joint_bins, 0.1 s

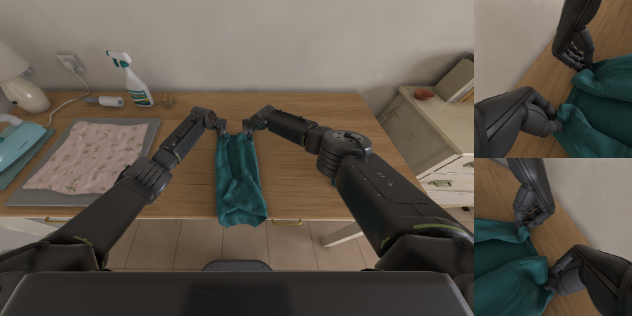R joints 69 11 -92 44 68 -35 17, 679 -49 815, 0 0 -100, 90 43 0, 0, tips 11 31 105, 18 42 106, 2 41 106, -11 38 102, -24 40 91. L joints 51 6 -41 46 36 -51 -3, 680 68 815, 0 0 -100, -90 44 0, 0, tips 12 -31 105, 19 -43 106, 4 -45 108, -10 -38 102, -24 -40 92. Torso joints 743. Base. Head 0 54. Camera 126 0 1403, 58 0 -81, 0 -100 0

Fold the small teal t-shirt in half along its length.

129 129 128 131 128 127 129 0 128 128 128 128 128 128 128 128 128 128 128 128 128 128 128 127 129 128 132 127 125 130 0 128 128 128 128 128 128 128 128 128 128 128 128 128 128 128 128 128 128 128 128 128
